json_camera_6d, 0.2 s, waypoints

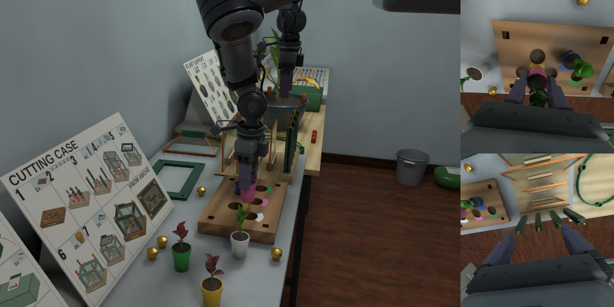R 175 -199 1276, -3 92 38, 23 -37 90, 94. L 46 70 1050, -2 93 38, 37 -34 86, 42. Base. Camera 571, 3 -92 -38
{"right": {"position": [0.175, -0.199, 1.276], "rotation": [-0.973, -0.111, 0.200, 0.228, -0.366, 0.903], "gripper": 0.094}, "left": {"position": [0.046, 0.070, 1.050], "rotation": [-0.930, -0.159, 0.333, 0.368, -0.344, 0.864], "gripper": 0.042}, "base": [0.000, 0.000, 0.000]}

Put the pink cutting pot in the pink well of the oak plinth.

{"right": {"position": [0.175, -0.199, 1.276], "rotation": [-0.973, -0.121, 0.195, 0.226, -0.361, 0.905], "gripper": 0.094}, "left": {"position": [0.067, 0.065, 1.079], "rotation": [-0.916, -0.171, 0.363, 0.400, -0.338, 0.852], "gripper": 0.036}, "base": [0.000, 0.000, 0.000]}
